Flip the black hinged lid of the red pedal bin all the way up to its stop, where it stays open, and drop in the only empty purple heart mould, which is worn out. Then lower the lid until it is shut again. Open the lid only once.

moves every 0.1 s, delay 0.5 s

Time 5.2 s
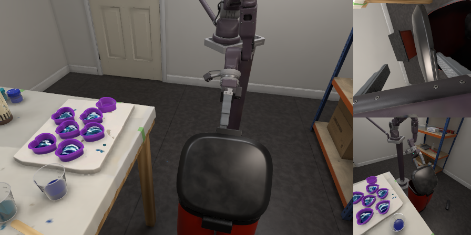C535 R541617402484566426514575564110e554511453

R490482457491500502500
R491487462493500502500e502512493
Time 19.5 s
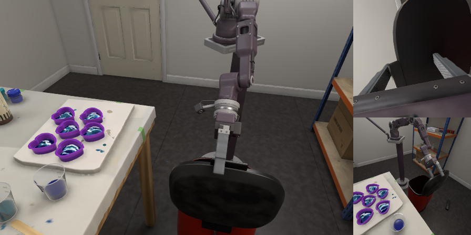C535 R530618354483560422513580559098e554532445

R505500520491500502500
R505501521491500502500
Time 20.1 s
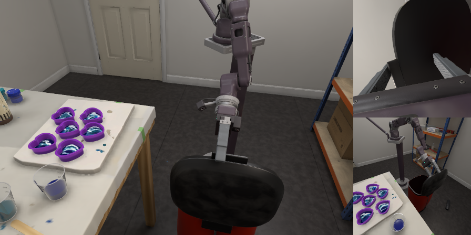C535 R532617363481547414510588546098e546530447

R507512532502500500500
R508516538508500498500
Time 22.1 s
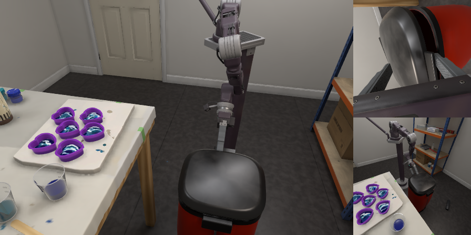C535 R546667424484567427514574565098e547567445

R500503500
R500503500501500500500
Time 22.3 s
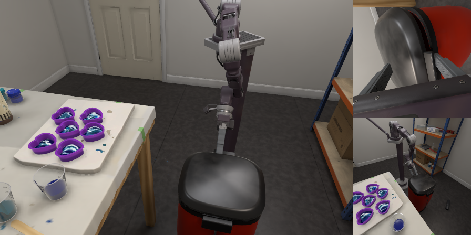C535 R546671425484568428514573566098e547570446

R500503500
R500503500
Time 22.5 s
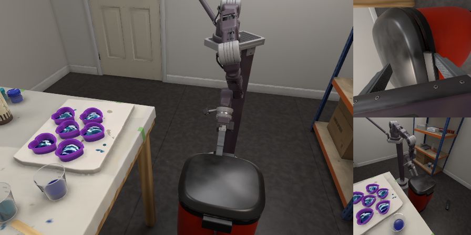C535 R546672425484568429514573567098e547571446

R500503500
R500503500
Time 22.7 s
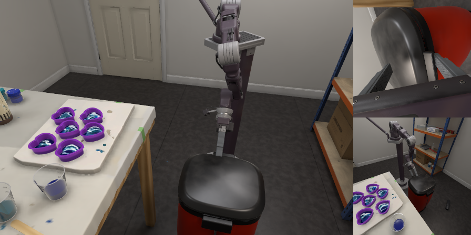C535 R546673425485569429515573567098e547571446

hold
hold
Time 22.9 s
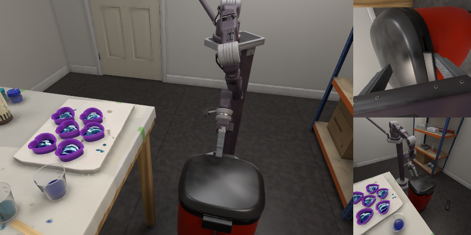C535 R546674425485569429515572568098e547572446

hold
R502493507
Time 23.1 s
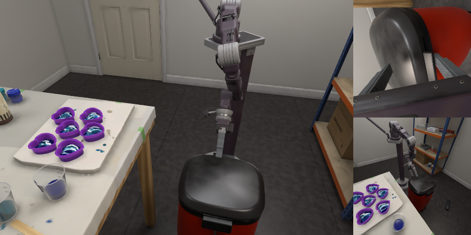C535 R546674425485569429515572567098e547572446

R504485515
R505474520
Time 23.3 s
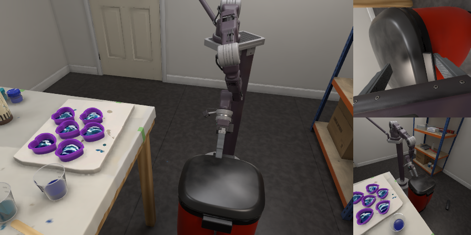C535 R546675425485569429515572568098e547573447

R504466520500500500504e504480495
R503460515
R503457510500500500510
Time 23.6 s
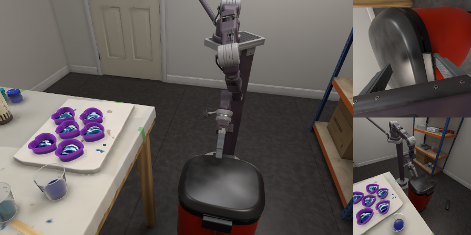C535 R546673427485569429515572568098e547572446

R502457504
R500459500
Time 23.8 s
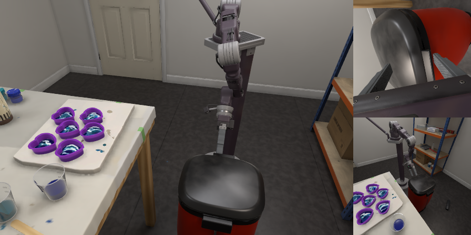C535 R547669430485569430515572568098e547570446

R499467498
R499477497e503476500
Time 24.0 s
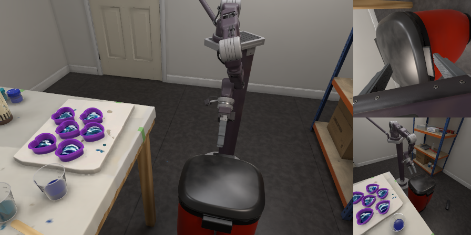C535 R548660434485570430515572568103e548564445

R500487497
hold
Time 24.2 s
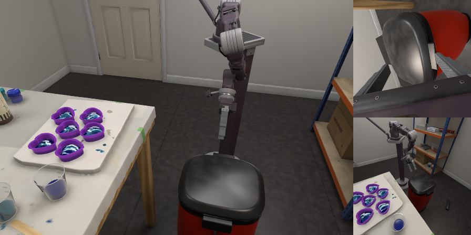C535 R548651435485570430515571568108e548557444

hold
hold
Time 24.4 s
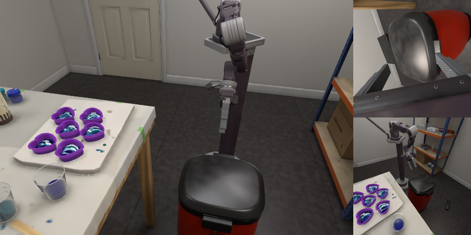C535 R548644435485570430515571568108e547549444

hold
hold
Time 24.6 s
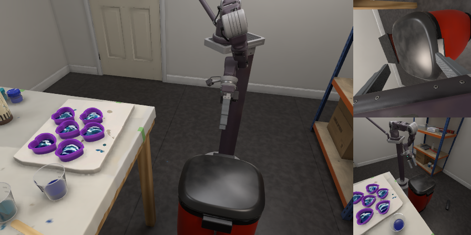C535 R548641434485570430515572568108e548546444

hold
hold
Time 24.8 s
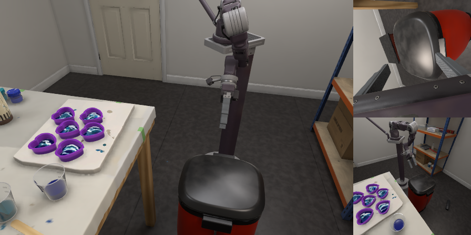C535 R548640434485570430515572568108e548546444

hold
hold
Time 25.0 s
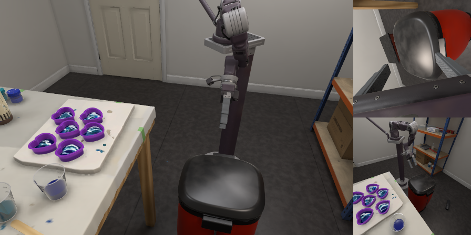C535 R548640434485570430515572568108e548546444

hold
hold
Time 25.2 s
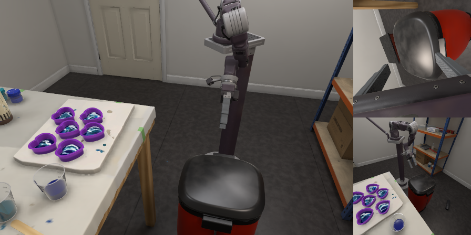C535 R548640434485570430515572568108e548546444

hold
hold
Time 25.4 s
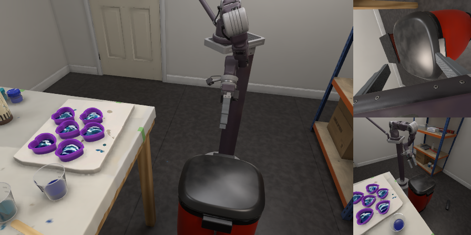C535 R548640434485570430515572568108e548546444

hold
hold
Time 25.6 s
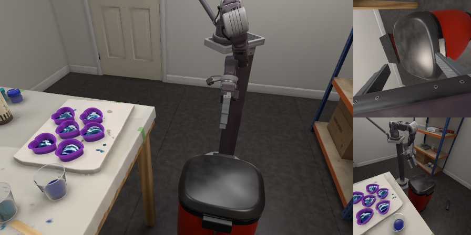C535 R548640434485570430515572568108e548546444

done
